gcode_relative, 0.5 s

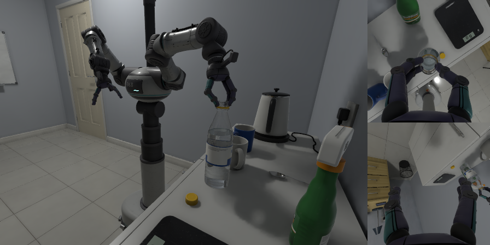R 322 75 206, 33 58 -74, -64 71 28, 83, tips 0 -50 96, 8 49 97, -8 49 97. L 336 524 240, 27 33 -91, 78 -63 0, 16, tips 0 14 94, 8 -13 96, -8 -13 96. Camera 719 645 307, -83 -49 -29, -51 86 2

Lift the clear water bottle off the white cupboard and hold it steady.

T1 G91 G1 X16.2 Y9.8 Z-13.1 A8.8 B-11.4 C10.7 S83.2
T2 G91 G1 X12.9 Y-108.7 Z3.7 A0.2 B-0.1 C-3.0 S1.2
